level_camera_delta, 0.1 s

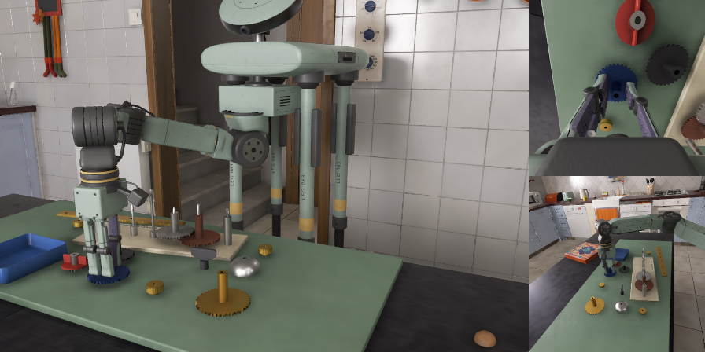R -285 343 764, 0 100 0, 25 0 97, 29. Base. Camera 395, 0 24 97, 100 0 0

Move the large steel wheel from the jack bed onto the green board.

R500474501500500500500 B500500500
